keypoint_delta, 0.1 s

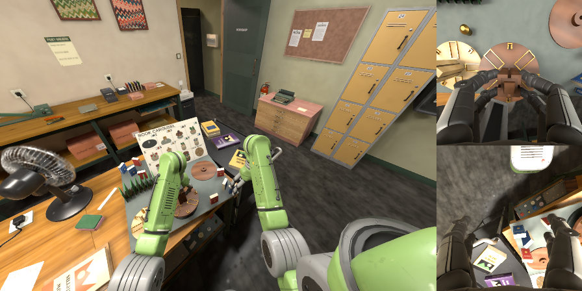R 138 587 395, 0 100 0, -97 0 -24, 126, tips 18 -74 147, 18 74 147, -18 74 147, -18 -74 147. L -184 621 391, -10 98 17, 85 0 53, 31, tips 18 24 146, 18 -24 146, -18 -24 146, -18 24 146. Base. Head -14 40. Camera 797, 0 64 76, 100 0 0

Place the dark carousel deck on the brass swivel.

R500500500500500499500500499 L500503500488501491513501507t500470486i500542477m500542477r500458477 B500500500
